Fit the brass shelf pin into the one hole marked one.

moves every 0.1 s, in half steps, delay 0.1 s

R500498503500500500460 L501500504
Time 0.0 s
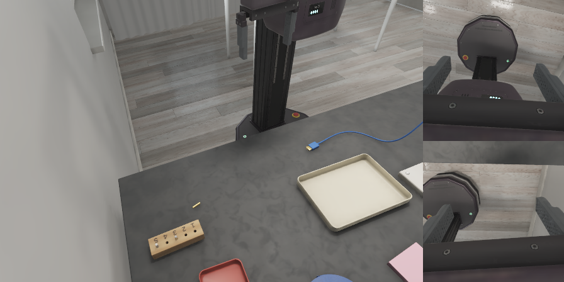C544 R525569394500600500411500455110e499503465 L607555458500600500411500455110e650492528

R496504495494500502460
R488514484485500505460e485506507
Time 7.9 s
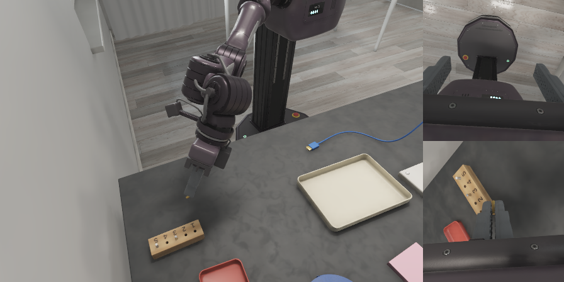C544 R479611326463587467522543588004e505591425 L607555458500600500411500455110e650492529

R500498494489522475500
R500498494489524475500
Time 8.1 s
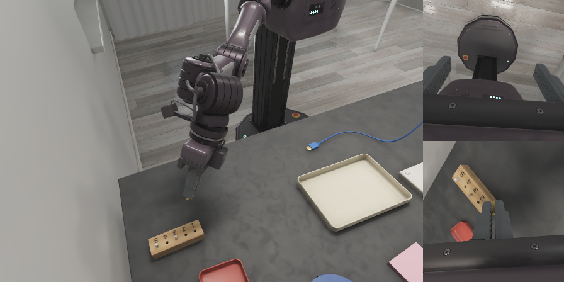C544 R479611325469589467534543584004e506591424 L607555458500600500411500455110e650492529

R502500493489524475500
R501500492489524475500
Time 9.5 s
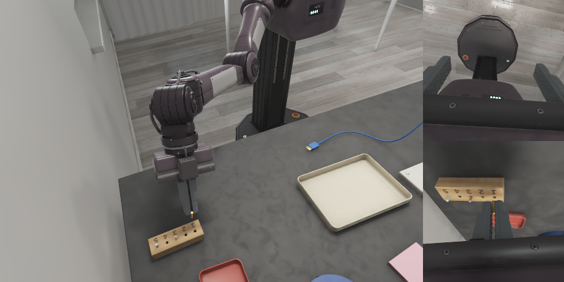C544 R480616318507586449595511531004e514596423 L607555458500600500411500455110e650492529

R504506499491520481500
R504504499493516485500
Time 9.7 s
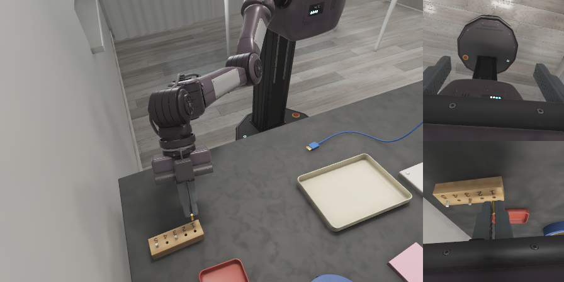C544 R480617318510583445597504523004e517598423 L607555458500600500411500455110e650492529

R501500502495508491500
hold
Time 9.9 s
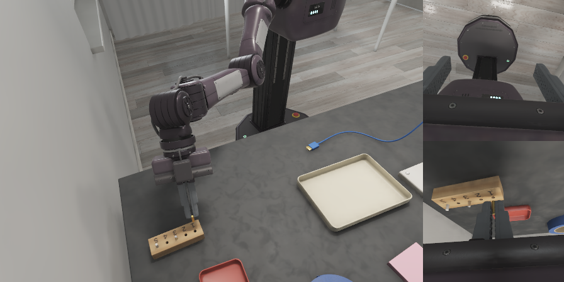C544 R480618317511582443598500519004e518599423 L607555458500600500411500455110e650492529

R500496503500500500500
hold
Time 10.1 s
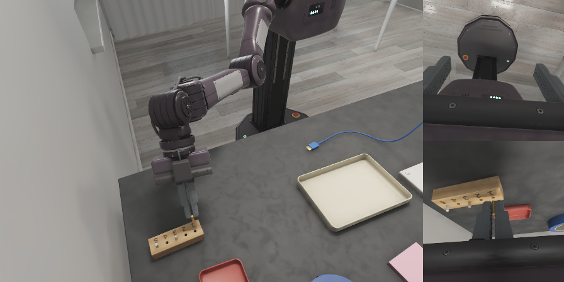C544 R480618317511582443598500519004e518599423 L607555458500600500411500455110e650492529

R503498500
R505508490
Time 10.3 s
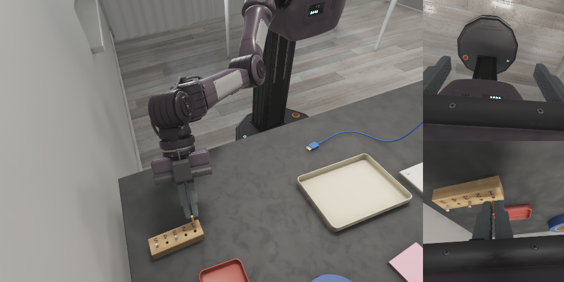C544 R480618317511582444598500519004e518599423 L607555458500600500411500455110e650492529

R504516480
R503514485
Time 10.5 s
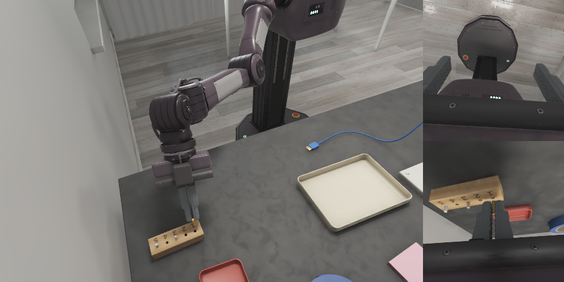C544 R481620315511582444598500519004e517597423 L607555458500600500411500455110e650492529

R502508496
R501500502
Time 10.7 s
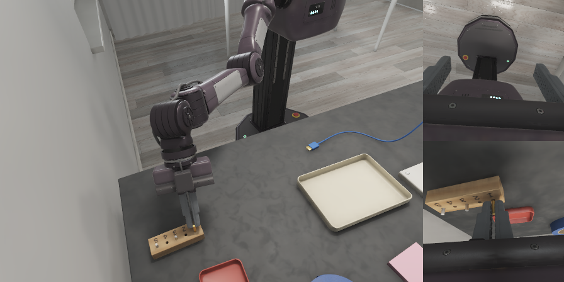C544 R481621314511582444598500519004e517596423 L607555458500600500411500455110e650492529

hold
hold
hold
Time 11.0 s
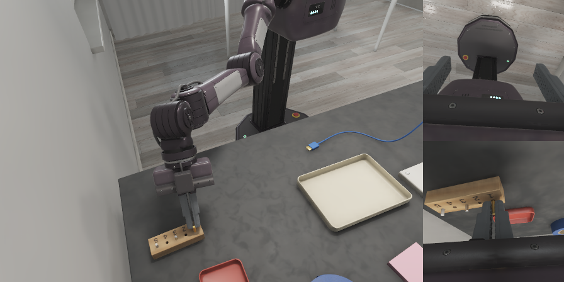C544 R481621314511582444598500519004e517596423 L607555458500600500411500455110e650492529

R501498504
R501500504
R501500504
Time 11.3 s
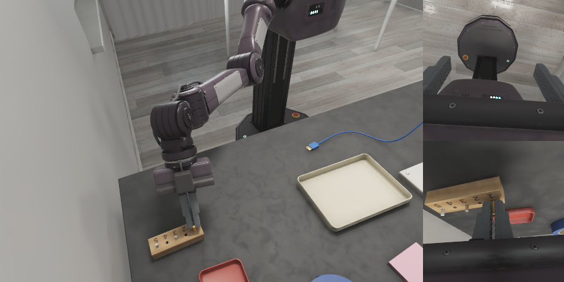C544 R481622314511582443598500519004e517597423 L607555458500600500411500455110e650492529

hold
R500500503
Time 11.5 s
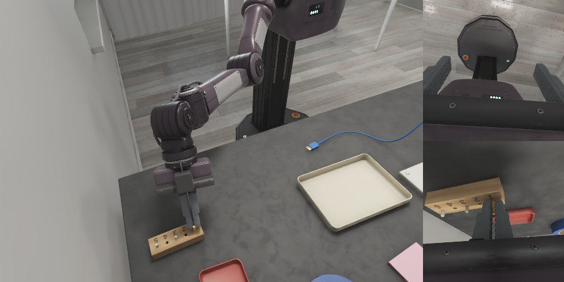C544 R481622314511582443598500519004e517597423 L607555458500600500411500455110e650492529

R500502503
hold
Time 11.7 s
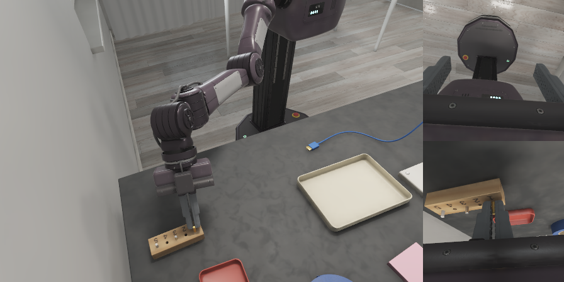C544 R481622314511582443598500519004e517597423 L607555458500600500411500455110e650492529

hold
hold
R503500503
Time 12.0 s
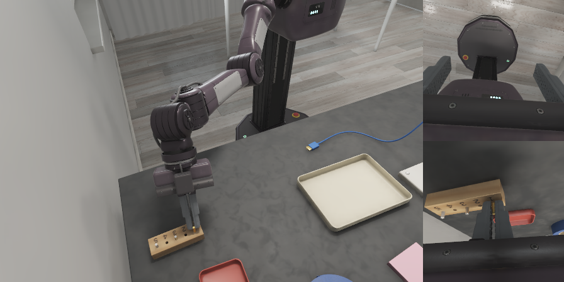C544 R481622314511582443598500519004e517597423 L607555458500600500411500455110e650492529

R503502503500500500510
hold
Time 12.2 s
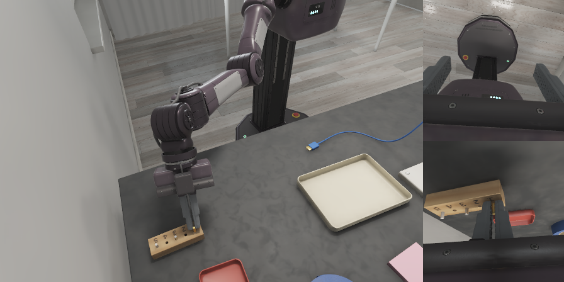C544 R481623314511582444598500519004e517597423 L607555458500600500411500455110e650492529

hold
hold
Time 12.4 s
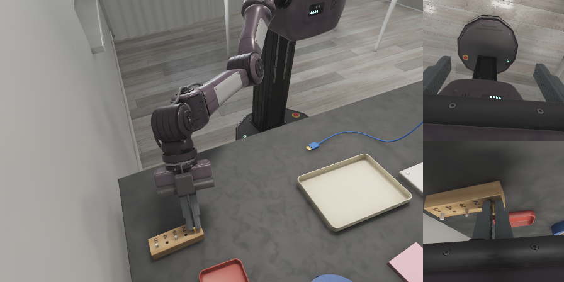C544 R481623314511582444598500519014e517597423 L607555458500600500411500455110e650492529

hold
hold
R500480503
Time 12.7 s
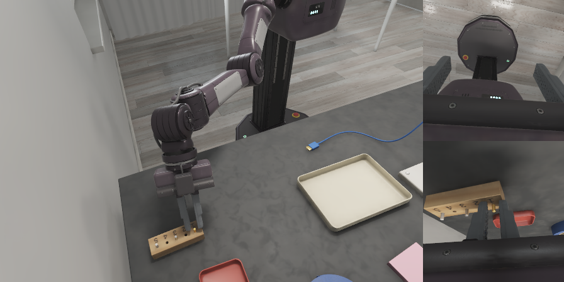C544 R481623314511582444598500519014e517597423 L607555458500600500411500455110e650492529

R500460503500500500526
R501436504
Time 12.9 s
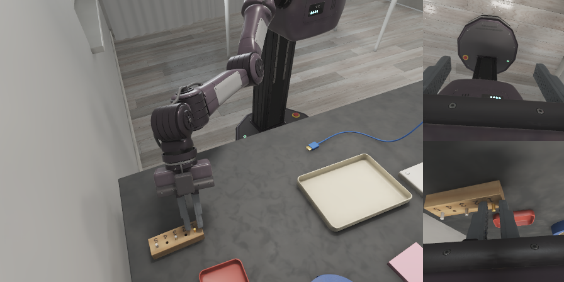C544 R481621314511582444598500519021e517595422 L607555458500600500411500455110e650492529

R501422504
R501430504
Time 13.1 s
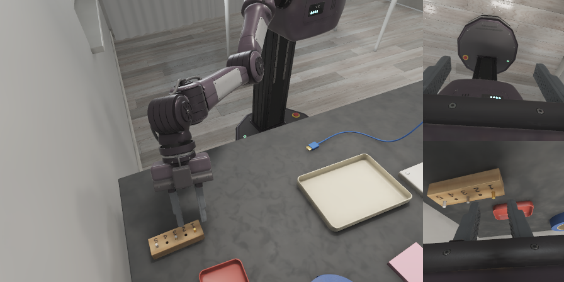C544 R481613314511582444598500519040e516592421 L607555458500600500411500455110e650492529

R503448503
R501472502
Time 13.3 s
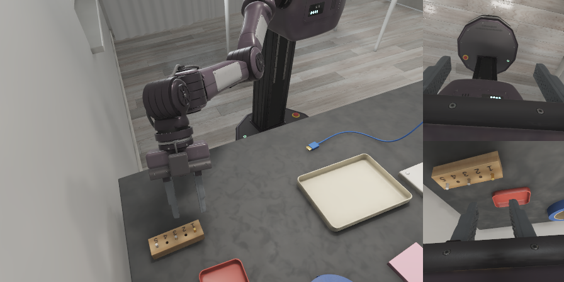C544 R481606314511582444598500519040e516590420 L607555458500600500411500455110e650492529

hold
R501498504
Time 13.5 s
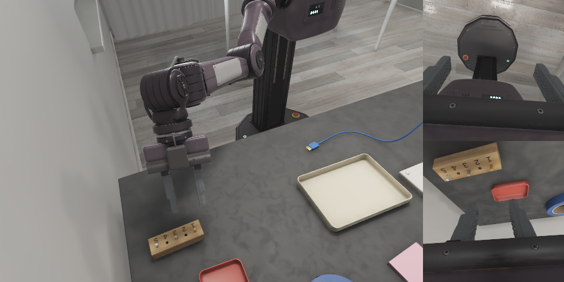C544 R481604314511582444598500519040e516589420 L607555458500600500411500455110e650492529

hold
hold
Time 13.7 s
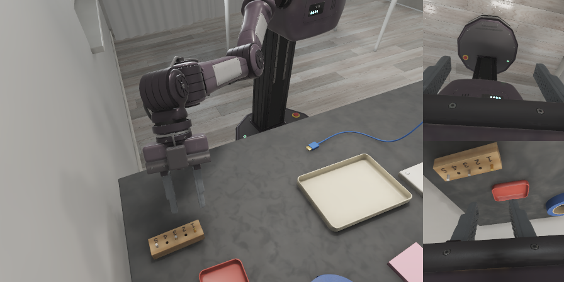C544 R480604314511582444598500519040e516589420 L607555458500600500411500455110e650492529

hold
hold
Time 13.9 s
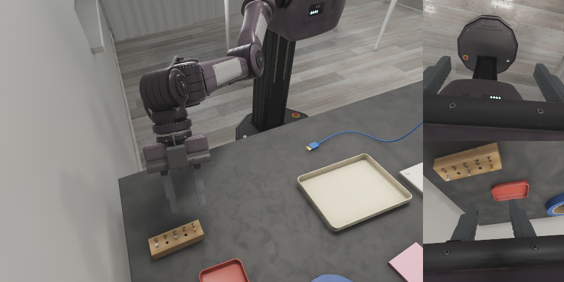C544 R481604314511582444598500519040e516589420 L607555458500600500411500455110e650492529

hold
hold
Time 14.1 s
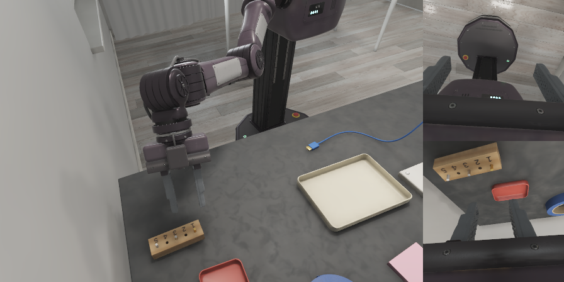C544 R481604314511582444598500519040e516589420 L607555458500600500411500455110e650492529

hold
hold
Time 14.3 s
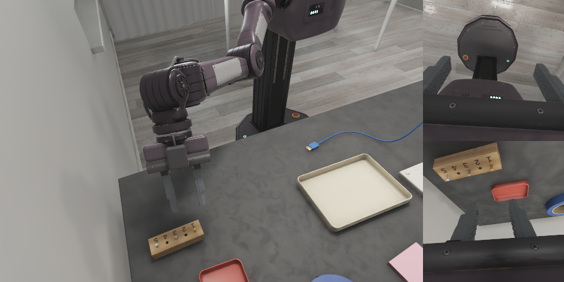C544 R481604314511582444598500519040e516589420 L607555458500600500411500455110e650492529

hold
hold
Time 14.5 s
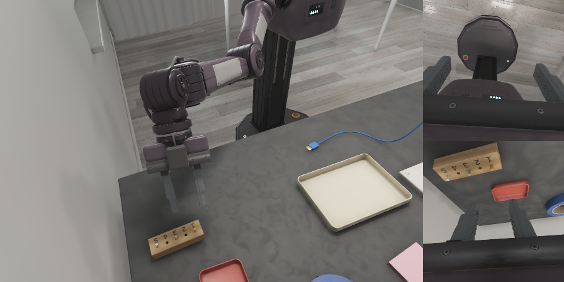C544 R481604314511582444598500519040e516589420 L607555458500600500411500455110e650492529

done
